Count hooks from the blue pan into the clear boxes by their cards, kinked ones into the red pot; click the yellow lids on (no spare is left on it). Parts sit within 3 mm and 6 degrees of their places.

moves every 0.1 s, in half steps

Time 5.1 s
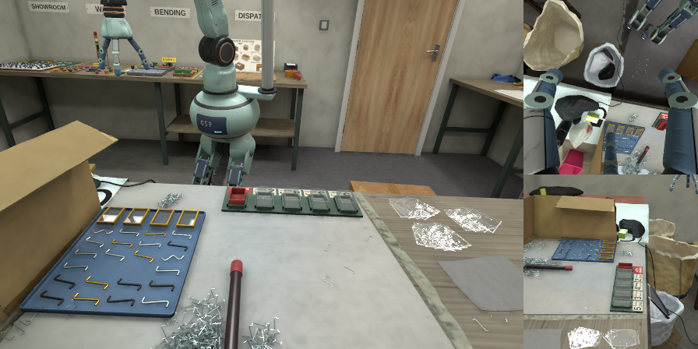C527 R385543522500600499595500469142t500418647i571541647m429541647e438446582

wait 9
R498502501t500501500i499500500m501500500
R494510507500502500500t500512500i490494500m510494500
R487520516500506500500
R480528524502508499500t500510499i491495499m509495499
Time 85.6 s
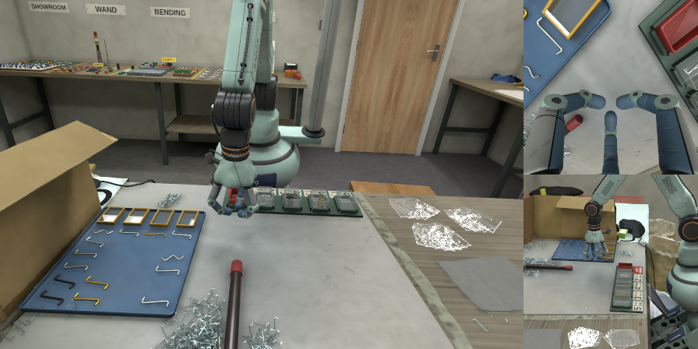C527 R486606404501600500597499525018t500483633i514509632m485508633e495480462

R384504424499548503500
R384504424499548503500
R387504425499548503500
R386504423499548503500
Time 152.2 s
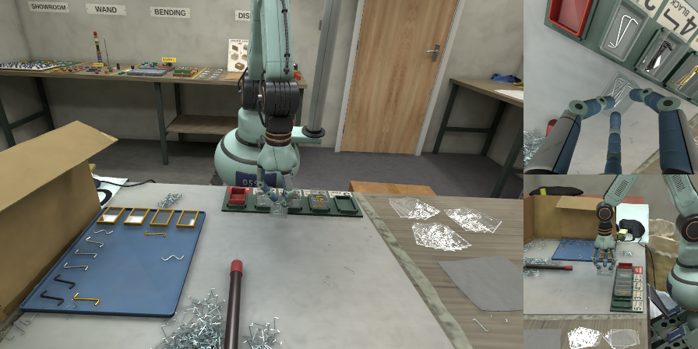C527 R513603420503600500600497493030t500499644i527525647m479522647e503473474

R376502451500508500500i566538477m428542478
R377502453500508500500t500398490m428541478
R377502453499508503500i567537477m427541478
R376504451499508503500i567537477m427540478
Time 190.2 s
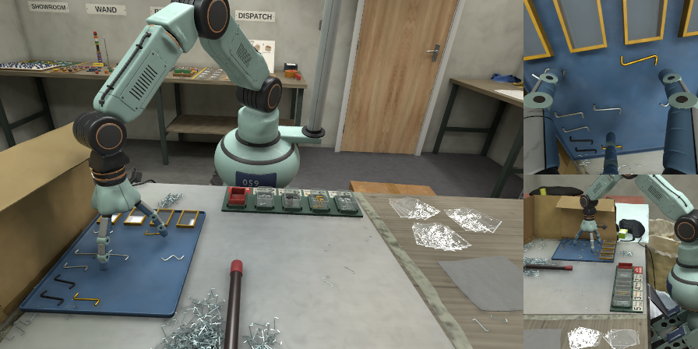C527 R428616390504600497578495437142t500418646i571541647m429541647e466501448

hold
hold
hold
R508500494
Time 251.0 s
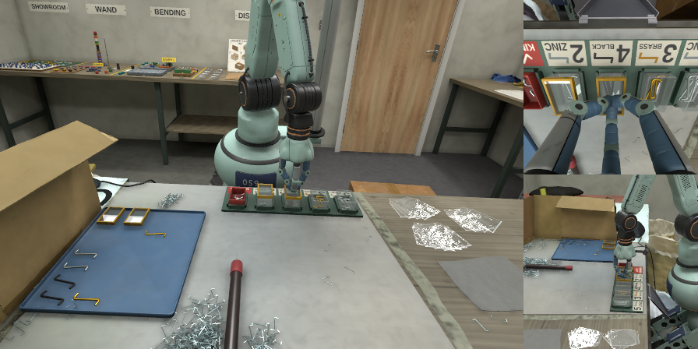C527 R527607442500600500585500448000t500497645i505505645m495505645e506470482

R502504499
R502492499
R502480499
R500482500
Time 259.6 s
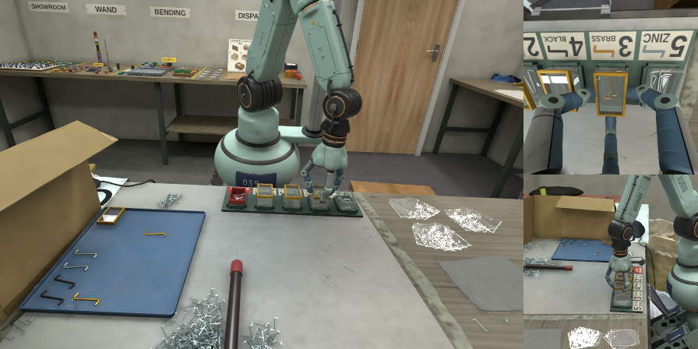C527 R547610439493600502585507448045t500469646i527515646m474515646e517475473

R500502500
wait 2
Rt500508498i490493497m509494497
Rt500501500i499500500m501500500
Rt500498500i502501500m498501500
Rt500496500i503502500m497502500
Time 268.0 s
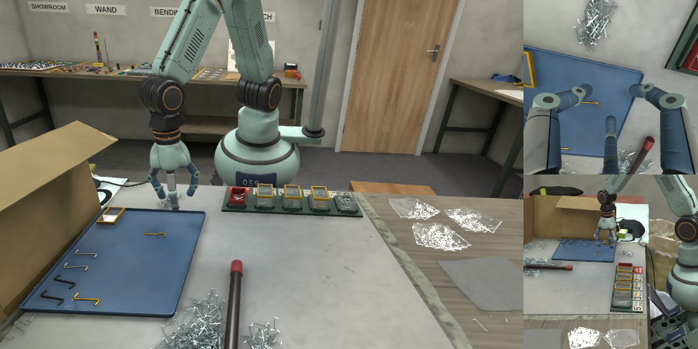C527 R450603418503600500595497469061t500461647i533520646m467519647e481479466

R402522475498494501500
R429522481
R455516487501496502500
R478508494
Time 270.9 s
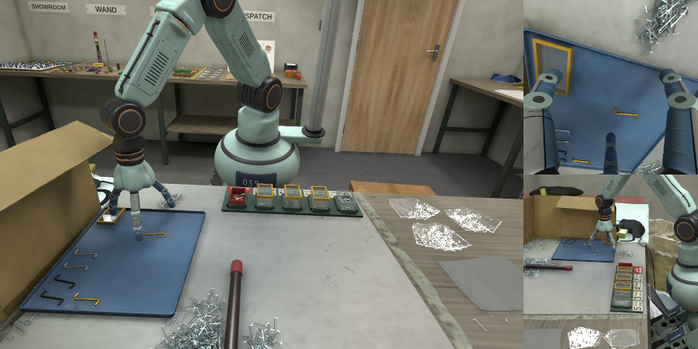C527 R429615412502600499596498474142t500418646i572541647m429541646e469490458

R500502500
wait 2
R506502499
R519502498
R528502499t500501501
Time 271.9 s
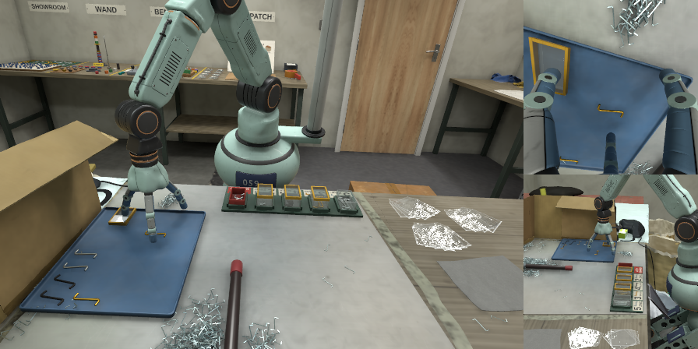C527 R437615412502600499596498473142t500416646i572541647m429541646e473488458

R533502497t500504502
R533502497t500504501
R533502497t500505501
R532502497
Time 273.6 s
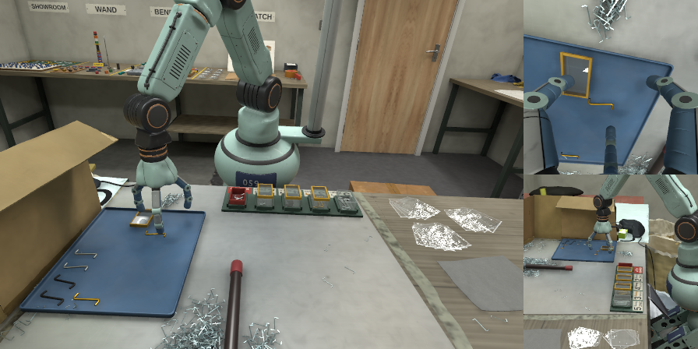C527 R441611411502600499593498463109t500435647i554531647m448530646e476485460

R430502509501526502500t500506500i490494500m511493500
R435502506501524502500t500507500i490494500m511494500
R450500506501518502500t500508500i490494500m511494500
R469500505501512502500t500508500i490494500m511494500
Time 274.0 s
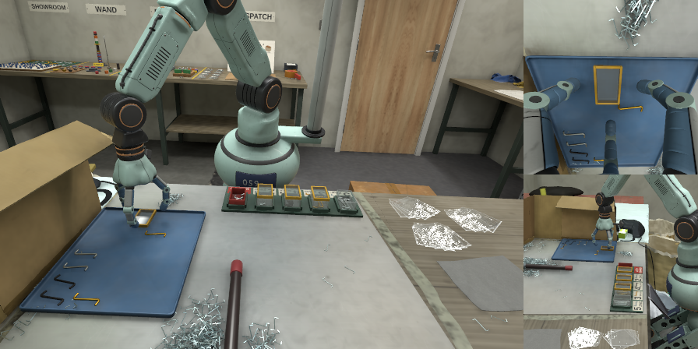C527 R429612413502600500586499449084t500444647i542524647m460523646e470488459

R484500503t500509500i490494500m504498500
Rt500509500i496498500m504498500
Rt500510500i495498500m503498500
R502500499i499500500m500499500
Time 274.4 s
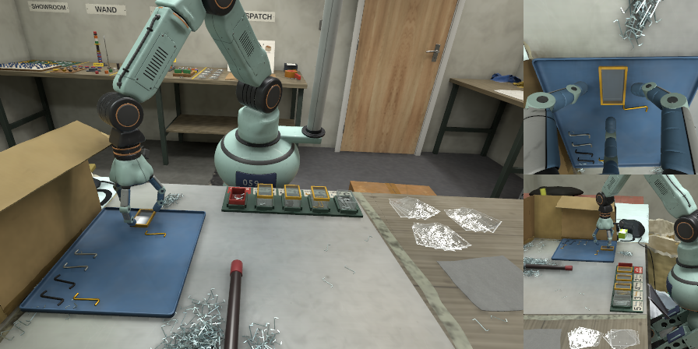C527 R427612413501600500585499447068t500455647i535521647m466520646e469488459

Rt500510498i484491496m514492496
Rt500504500i498499500m501499500
Rt500511498i487492496m513493497
Rt500500501i506503501m495503502
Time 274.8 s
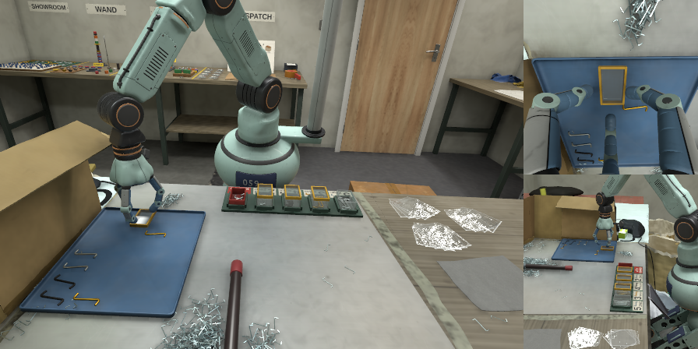C527 R428612413501600500585499447047t500465645i526515645m474515645e469488459

R500502500t500499501
R503514503
R505526507501500502500
R504530505
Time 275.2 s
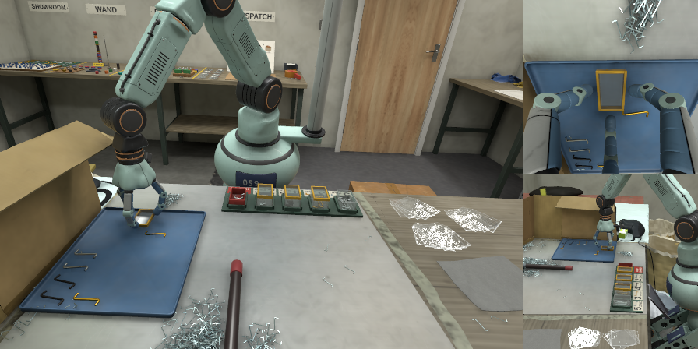C527 R428615414500600500585500447059t500462647i533519646m468519647e469489458

R501524502
R501514502
hold
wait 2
Rt500512500i490494501m510494500
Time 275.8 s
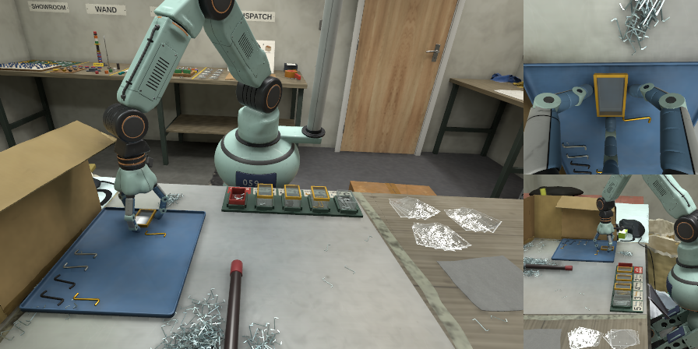C527 R428618414500600500585500447060t500462647i533519646m467519647e468491457

hold
Rt500513500i490494500m511494500
Rt500504498i496497498m504498498
R500502500t500510495i487492494m512493494
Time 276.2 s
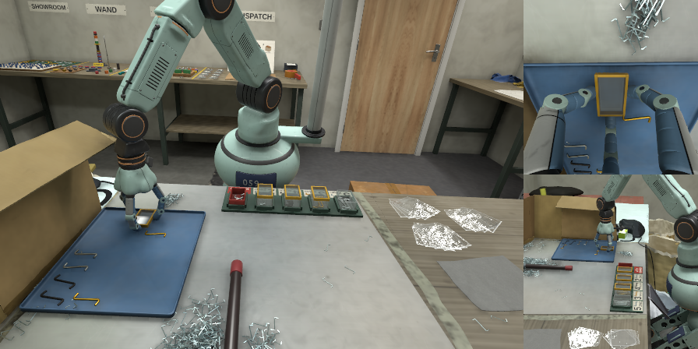C527 R428618414500600500585500447048t500469648i529517648m472516648e468491457

Rt500516493i480488490m520488490
Rt500517493i478487490m521488490
hold
Ri480487491
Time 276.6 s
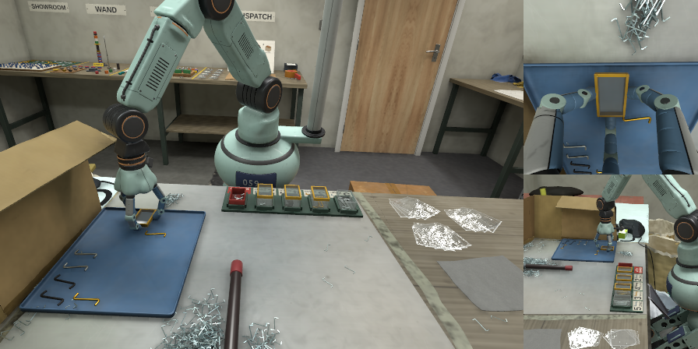C527 R428618414500600500585500447046t500470646i527517646m474515646e468491457

Rm520489492
hold
R500490500
R502470499
R520450502
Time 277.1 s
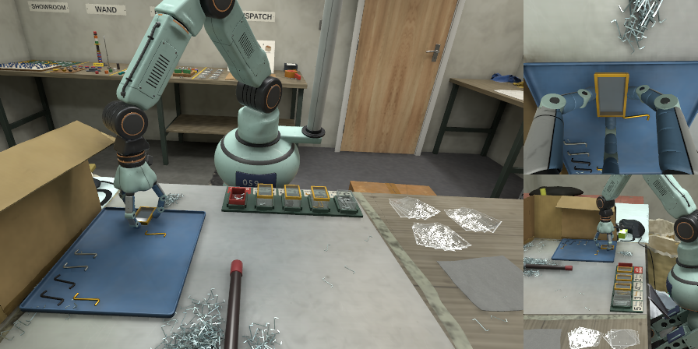C527 R428615414500600500585500447046t500470646i527517646m474515646e469489458

R550436509
R581442515
R609464521500498500500
R627484522
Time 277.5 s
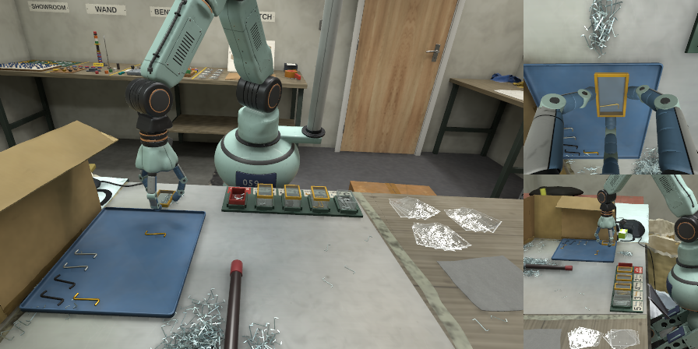C527 R445604417500600500585500448046t500470646i527517646m474515646e481479467

R630496523
R632500524
R630500523i480486490
R631500522
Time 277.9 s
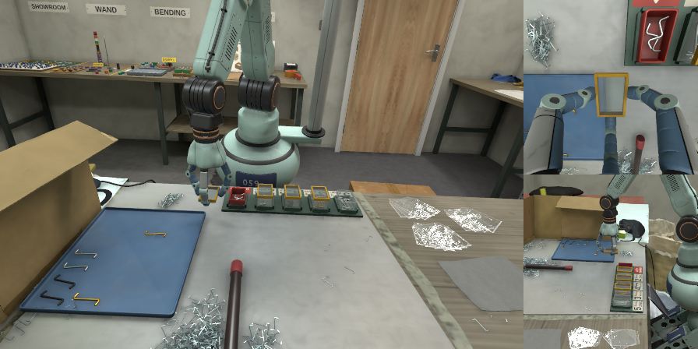C527 R473603422499600500585500448046t500470646i527516646m474515646e493473474

R634502523
R634502523
R631500522
R631500522
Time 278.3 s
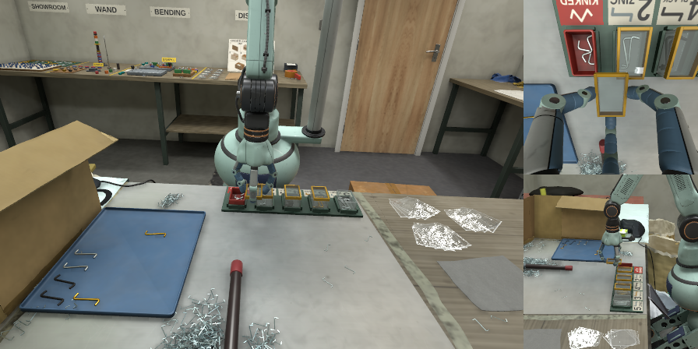C527 R503603428499600500585500448045t500470646i528516646m474515646e501470479

R631500522
R633500521
R636500522501498497500
R633502521
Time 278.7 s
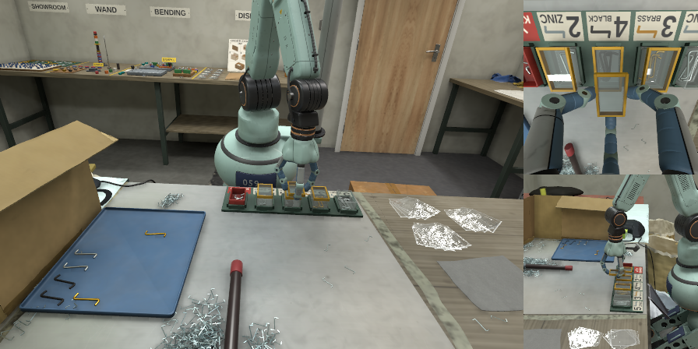C527 R531603433499600500586500448045t500470646i528516646m474515646e508471479

R633502521
R626504520499500498500
R613508519
R586514513
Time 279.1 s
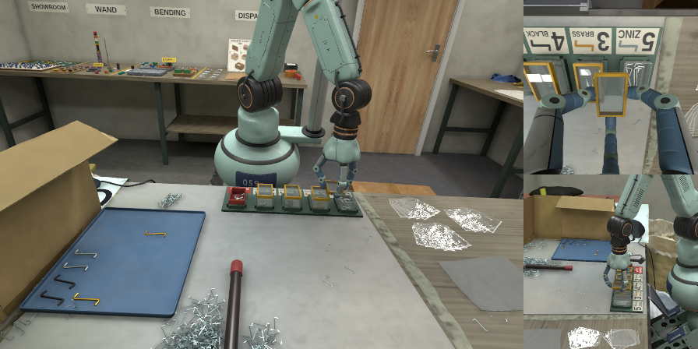C527 R558604438499600499586500449045t500470646i528516646m474515646e518474476

R556518509
R530516504
hold
hold
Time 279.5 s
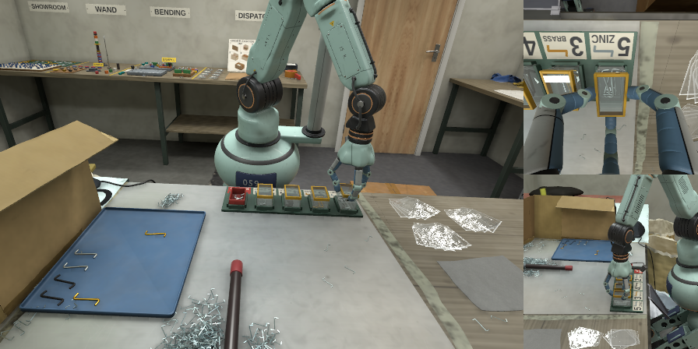C527 R566607439500600500586500448045t500470646i528516646m474515646e523476473

Ri480485491m519489492
hold
hold
R500508500
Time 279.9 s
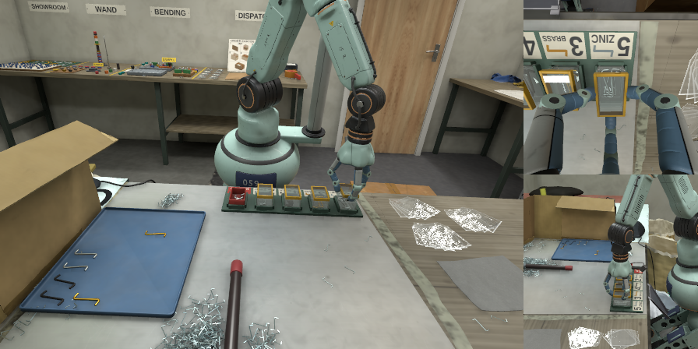C527 R566607439500600500586500449046t500469646i528516646m474515646e523476473

R498516501
R498516501500502500500
R500510500
R500506500
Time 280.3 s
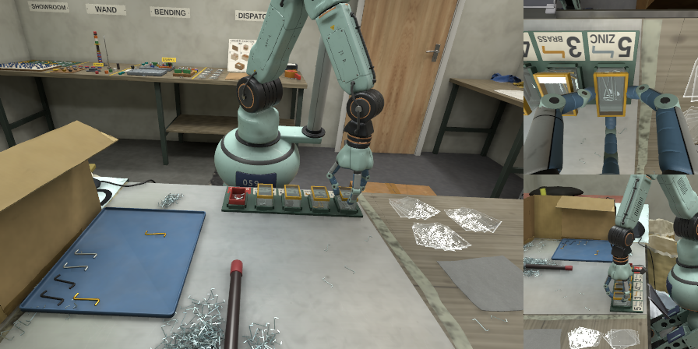C527 R566610439500600500585500448046t500469646i528516646m474515646e524477472

hold
hold
Rt500509497i489493496m509494497
Rt500499500i499500500m501500500
Rt500498500i502501500m498501500
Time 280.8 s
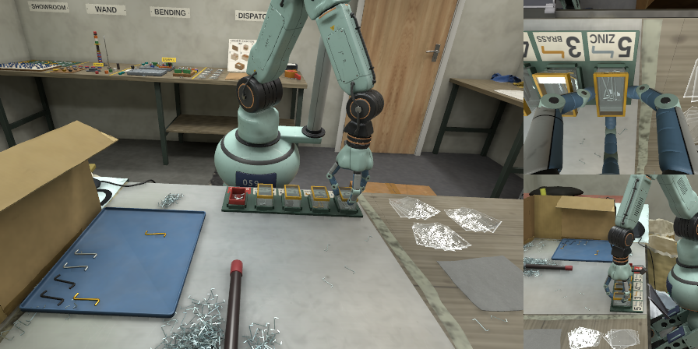C527 R566610439501600500585499448048t500468646i529516647m473516646e524477472

Rt500496500i503502500m497502500
Rt500495500i505503500m494503500
Rt500495500m494503500
Ri502501500m496502500
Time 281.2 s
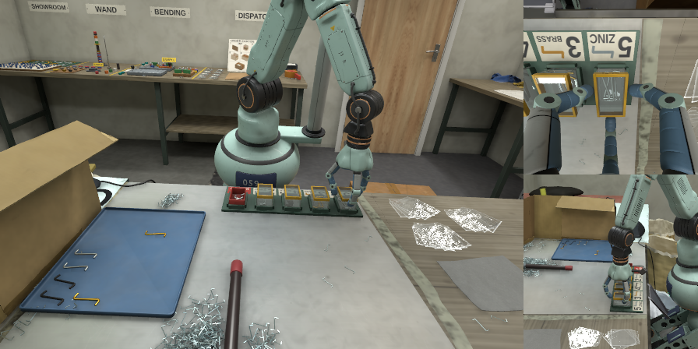C527 R566610439500600500585500448060t500462646i533519647m468519646e525478472

Rt500499500
hold
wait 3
R500492500
R500480500
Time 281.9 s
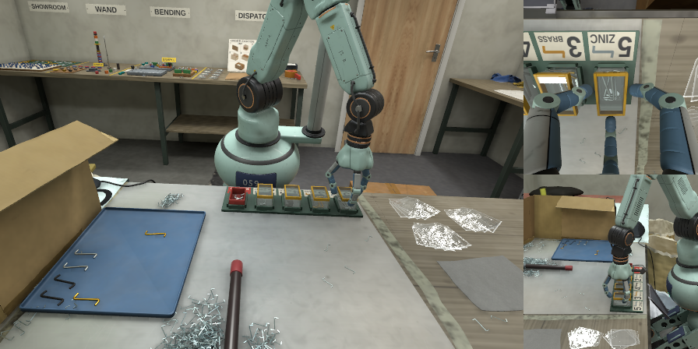C527 R566609439500600500585500448061t500462646i533519647m467519646e524477472

R500474500
R502476499
R500484500
hold
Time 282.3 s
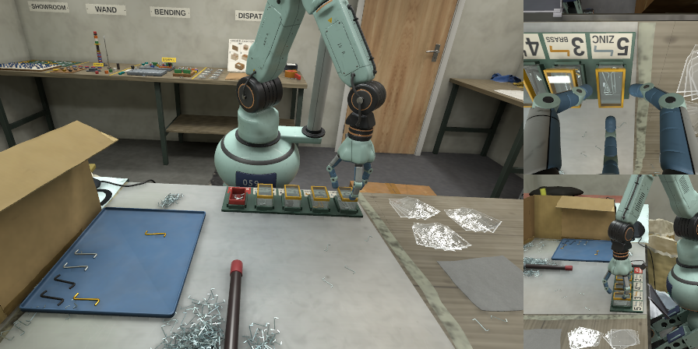C527 R566605439500600500585499448061t500462646i533519647m467519646e522475475

hold
hold
Rt500505500i496498500m504498500
R501500502
Rt500505500i496498500m504498500
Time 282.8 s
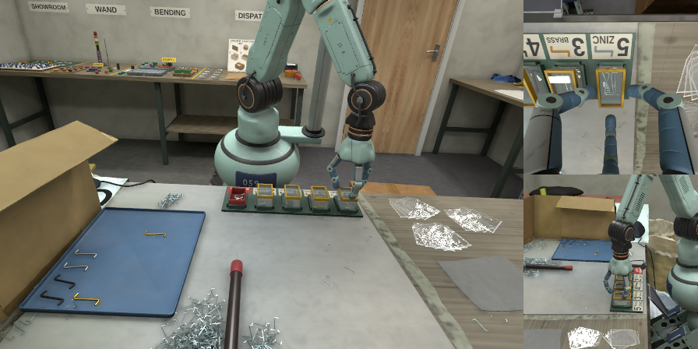C527 R566605440500600500585500448053t500466646i530517647m470517646e522475475

R501500502t500505500i496498500m504498500
R501502502t500505500i496498500m504498500
R501502502t500505500i496498500m504498500
R501500502t500505500i496498500m504498500
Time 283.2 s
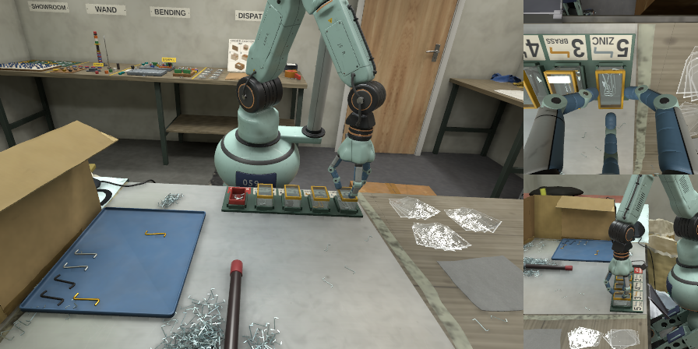C527 R566605440500600500585500448044t500471646i527515647m474515646e522475475

R499500503t500505500i496498500m504498500
R499500503t500505500i496498500m504498500
R501500502t500505500i496497500m504498500
R501500502t500505500i496497500m504498500
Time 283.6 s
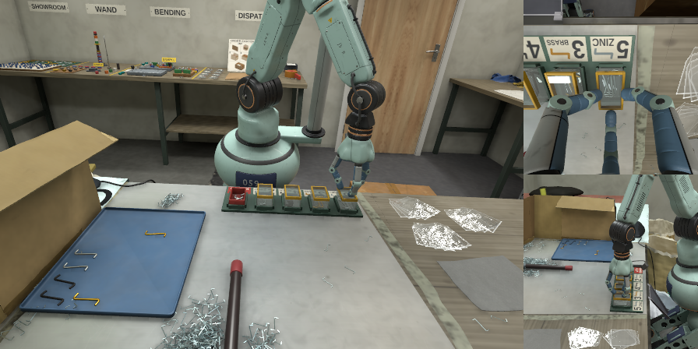C527 R566605441500600500585500448032t500478646i522513647m478513646e522475475

R501500502t500505500i496497500m504497500
R501500502t500505500i496498500m504497500
R501500502t500505500i496498500m504497500
R499502503t500505500i496498500m504498500
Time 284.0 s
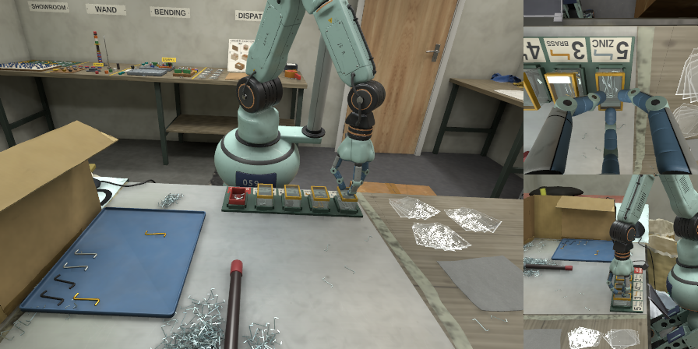C527 R566605441500600500585500448021t500484646i517510647m483510646e522475475

R499502503t500505500i496498500m504498500
R502500504t500505500i496498500m504498500
Rt500505500i495497500m504498500
R501500502t500505500m504498500
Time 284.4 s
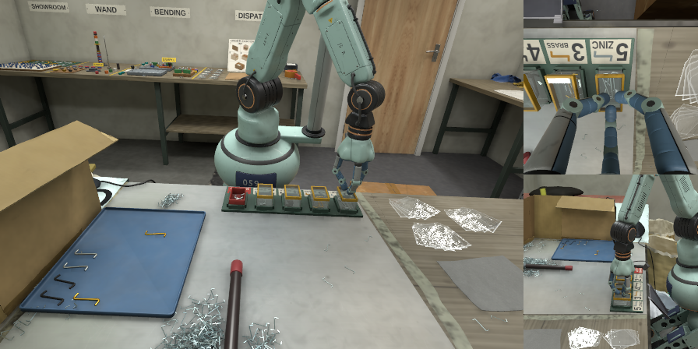C527 R566605442500600500585500448010t500490647i513507647m487507647e522475475

Rt500505500i495497500m504497500
Rt500505500i495497500m504497500
Ri495497500m504497500
Ri495497500m505497500
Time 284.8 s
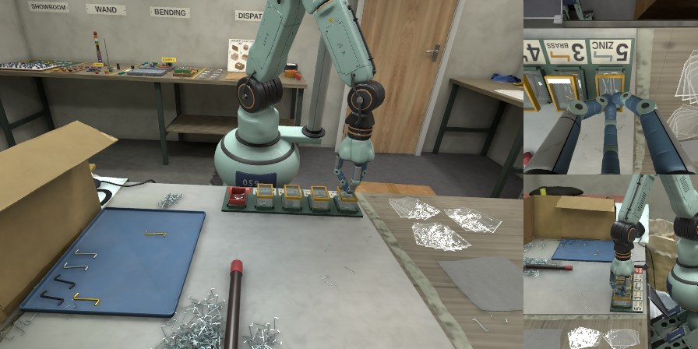C527 R566605442500600500585500448001t500494647i508505648m491505647e522475475

Ri495497499m505497499
R501502502t500503498i496497497m504498498
R501504502t500506497i493496496m506497496
R500508500
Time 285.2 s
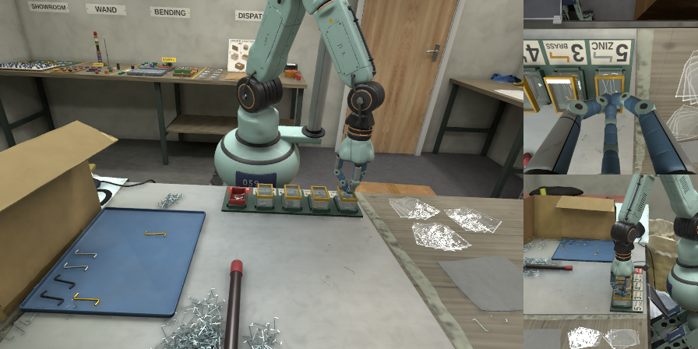C527 R566606442500600500585500448000t500494647i507505647m493505647e522475475

R498510501t500505498
R498512501
R498516501t500511494i486491491m513492492
R498520501t500525482i470482473m530482474
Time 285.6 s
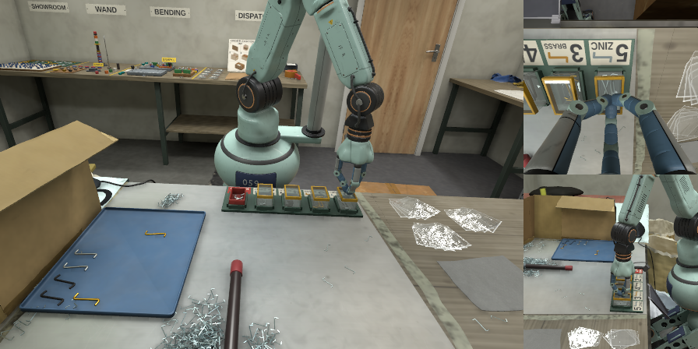C527 R566606442501600500585499448000t500495647i506505647m493505646e523475475

R500524500t500536469i459475452m541476453
R499524498t500537467i458475449m541475450
R499524498
R499522498
R499514498
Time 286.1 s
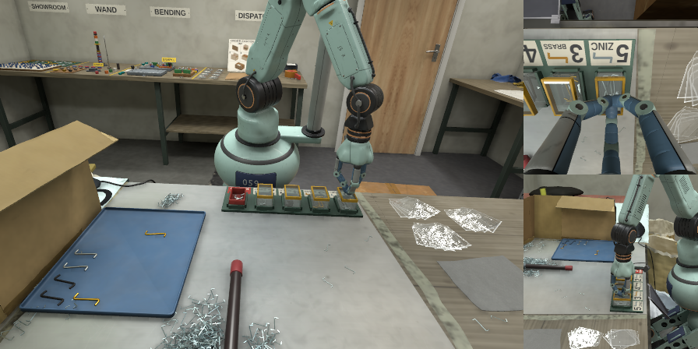C527 R566607442501600500585499448000t500497645i505505646m495505646e523476474

R499506498
R499494498
R500482500
R500484500
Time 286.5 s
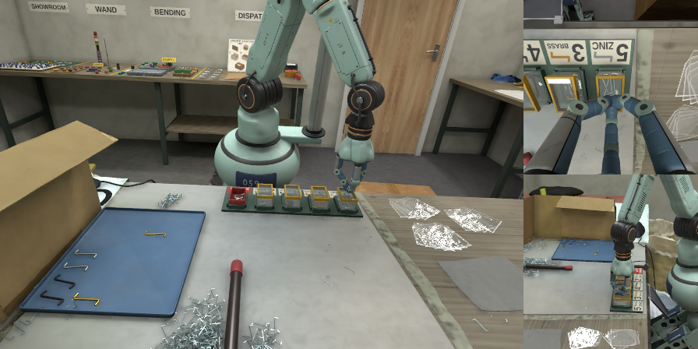C527 R566605442500600500585500448000t500497645i504505646m495505646e522475475

R500492500
hold
hold
R500484500t500535469i460475451m539476452
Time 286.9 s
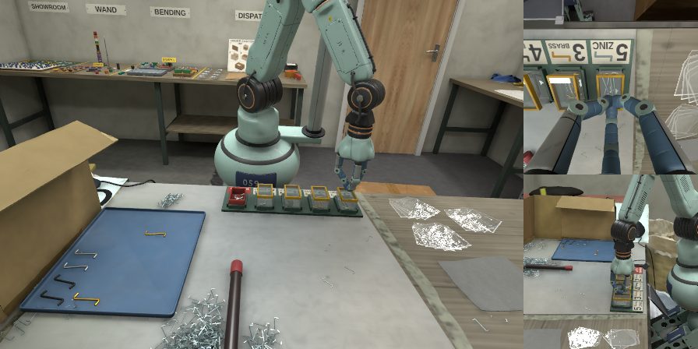C527 R566604442500600500585500448000t500497645i504505646m495505646e521475476

R499464498t500521482i471481470m529482470
R499444487t500491497i500498494m499499494
R500434474t500469501i526514501m474514501
R499438457501500502500t500468502i529517502m472517503
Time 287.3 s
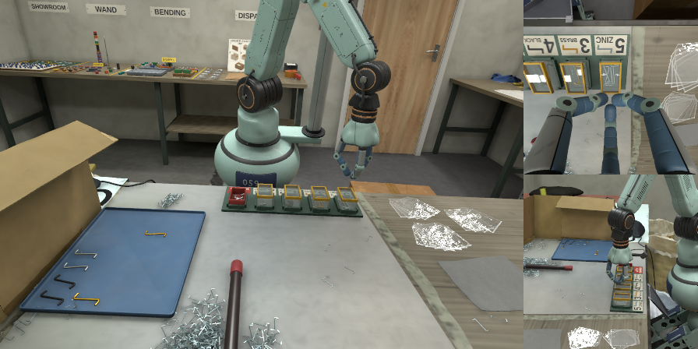C527 R566593439501600500585499448006t500487644i508505643m491505643e516471480

R499446446t500474503
R500462454m488507501
R500476470t500496500i504502500
R499490487
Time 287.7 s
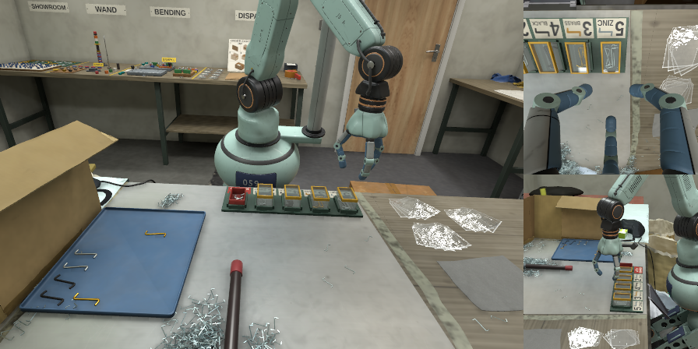C527 R566584429500600500585500448062t500461647i533520647m467520647e515471480

R500498496
Rt500501500i500499500m500499500
hold
hold
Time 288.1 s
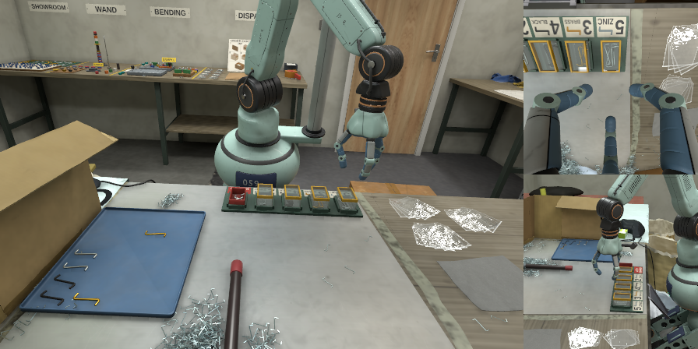C527 R566584429500600500585500448061t500462647i534519647m466519647e515471480

hold
hold
hold
hold
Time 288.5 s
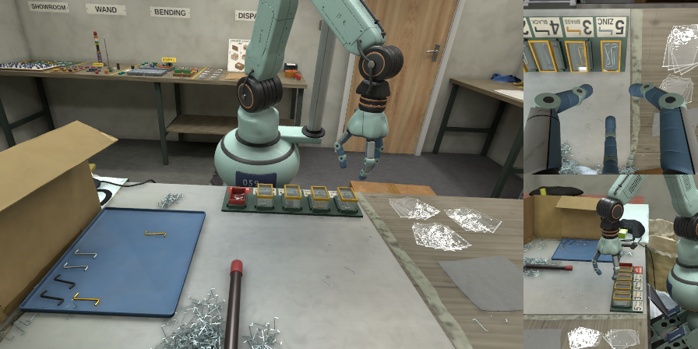C527 R566584429500600500585500448061t500462647i534519647m466519647e515471480

done
